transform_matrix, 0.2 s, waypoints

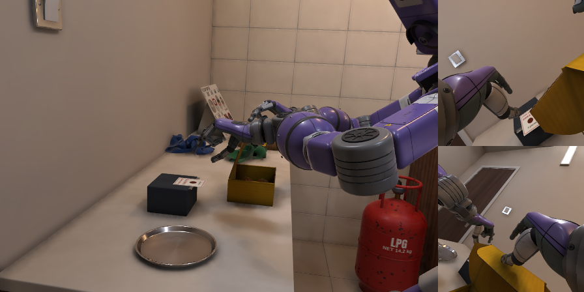R 554 78 218, 49 69 -53, 31 43 85, 27, tips 16 17 125, 15 74 126, 6 43 74, -10 40 66. L 619 252 169, 64 9 -77, -76 -11 -64, 24, tips 15 -20 125, 15 -74 126, 6 -43 74, -10 -40 66. Base. Camera 176 1079 399, 43 -87 -22, -89 -45 5
right matrix: -0.815 0.311 0.490 0.554 0.580 0.429 0.693 0.078 0.005 0.848 -0.530 0.218; gripper: 0.027; thumb: 0.016 0.017 0.125; index: 0.015 0.074 0.126; middle: 0.006 0.043 0.074; ring: -0.010 0.040 0.066
left matrix: 0.148 -0.757 0.636 0.619 -0.989 -0.114 0.094 0.252 0.002 -0.643 -0.766 0.169; gripper: 0.024; thumb: 0.015 -0.020 0.125; index: 0.015 -0.074 0.126; middle: 0.006 -0.043 0.074; ring: -0.010 -0.040 0.066
base: 0.000 0.000 0.000

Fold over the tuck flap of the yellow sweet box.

right matrix: -0.815 0.306 0.492 0.541 0.580 0.435 0.689 0.071 -0.003 0.847 -0.532 0.202; gripper: 0.030; thumb: 0.016 0.014 0.125; index: 0.014 0.075 0.125; middle: 0.006 0.044 0.075
left matrix: 0.148 -0.757 0.636 0.619 -0.989 -0.115 0.094 0.253 0.001 -0.643 -0.766 0.169; thumb: 0.015 -0.019 0.125
base: 0.000 0.001 0.000
